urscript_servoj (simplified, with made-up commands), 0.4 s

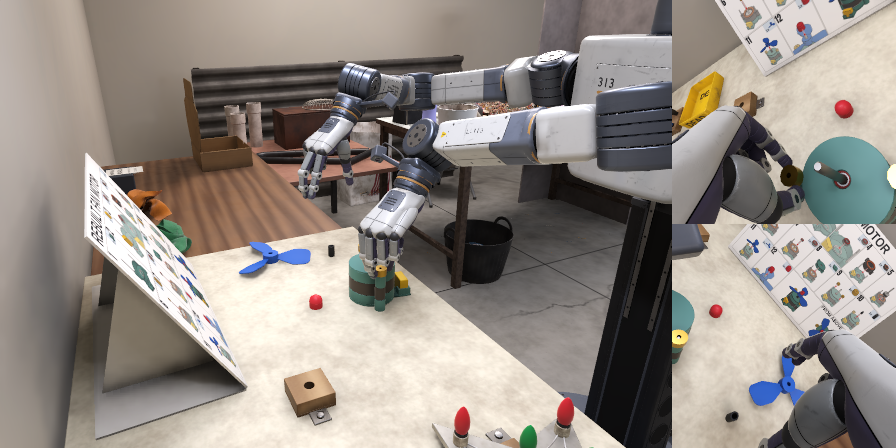R joints 70 64 -64 105 72 -65 20, 581 -290 161, 1 1 -100, 94 34 1, 96, tips 15 -10 124, 23 104 125, 7 105 126, -10 40 66, -21 38 59. L joints 91 3 -104 83 56 -84 104, 590 -57 83, 0 1 -100, -95 -32 0, 11, tips 15 -26 124, 15 -61 126, 6 -44 74, -10 -40 66, -22 -39 60. Torso joints 668. Base. Camera 942 578 462, -37 -85 -38, -92 40 -2
right: servoj([1.2244, 1.1160, -1.1117, 1.8368, 1.2491, -1.1297, 0.3551])
right: rq_move(0)
right: set_thumb([0.015, -0.010, 0.124])
right: set_index([0.023, 0.104, 0.125])
right: set_middle([0.007, 0.105, 0.126])
right: set_ring([-0.010, 0.040, 0.066])
right: set_little([-0.021, 0.038, 0.059])
left: servoj([1.5952, 0.0572, -1.8154, 1.4568, 0.9784, -1.4702, 1.8224])
left: rq_move(225)
left: set_thumb([0.015, -0.026, 0.124])
left: set_index([0.015, -0.061, 0.126])
left: set_middle([0.006, -0.044, 0.074])
left: set_ring([-0.010, -0.040, 0.066])
left: set_little([-0.022, -0.039, 0.060])
set_torso([0.668])
set_base([0.000, 0.000, 0.0000])

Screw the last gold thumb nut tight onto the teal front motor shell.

right: servoj([1.2357, 1.1147, -1.1071, 1.8366, 1.2571, -1.1437, 0.3537])
right: set_thumb([0.015, -0.010, 0.123])
left: servoj([1.6370, 0.2438, -1.8456, 1.5896, 1.0101, -1.0096, 1.2172])
left: rq_move(255)
left: set_thumb([0.016, -0.040, 0.121])
left: set_index([0.017, -0.048, 0.121])
left: set_middle([0.006, -0.044, 0.070])
left: set_ring([-0.009, -0.040, 0.062])
left: set_little([-0.020, -0.040, 0.056])
set_torso([0.662])
set_base([0.000, 0.000, -0.0001])
